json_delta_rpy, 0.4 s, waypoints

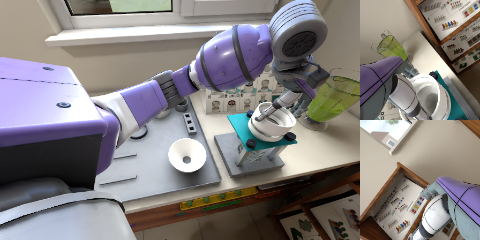R 264 -315 94, 98 21 0, 21 -98 0, 96, tips 15 -12 123, 21 106 124, 4 106 125, -13 107 122. L 532 99 224, -8 10 -99, -87 47 12, 96, tips 15 11 123, 21 -100 125, 4 -101 125, -12 -98 121. Base. Head 50 46. Camera 149 61 500, 45 53 -72, 76 -65 0

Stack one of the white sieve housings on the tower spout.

{"right": {"position": {"x": -0.1, "y": 0.2, "z": 0.1}, "thumb": {"thumb_x": 0.0, "thumb_y": 0.1, "thumb_z": 0.0}, "index": {"index_x": 0.0, "index_y": -0.1, "index_z": 0.0}, "middle": {"middle_x": 0.0, "middle_y": -0.1, "middle_z": 0.0}, "ring": {"ring_x": 0.0, "ring_y": -0.1, "ring_z": 0.0}}, "left": {"position": {"x": -4.2, "y": 2.7, "z": -9.7}, "rotation": {"roll": -2.4, "pitch": -4.7, "yaw": 0.1}, "grip": 0.85, "thumb": {"thumb_x": -1.3, "thumb_y": -18.6, "thumb_z": 3.8}, "index": {"index_x": -0.4, "index_y": 9.0, "index_z": 1.5}, "middle": {"middle_x": 0.0, "middle_y": 8.0, "middle_z": 0.7}, "ring": {"ring_x": 0.0, "ring_y": 3.6, "ring_z": 0.8}}, "base": {"forward": -0.1, "left": 0.1, "turn_left": 0.0}}
